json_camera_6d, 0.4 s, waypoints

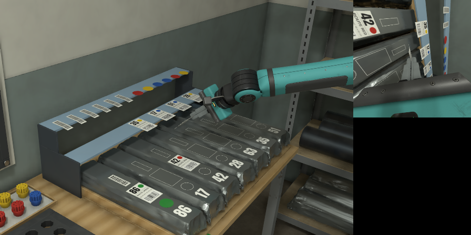R 61 -8 1403, -65 38 66, -50 -86 1, 0. Camera 782, 5 -90 -43
{"arm": {"position": [0.061, -0.008, 1.403], "rotation": [-0.571, 0.325, -0.754, -0.502, -0.865, 0.007], "gripper": 0.000}}

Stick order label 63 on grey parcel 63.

{"arm": {"position": [0.162, 0.019, 1.468], "rotation": [-0.577, 0.326, -0.749, -0.527, -0.849, 0.036], "gripper": 0.000}}
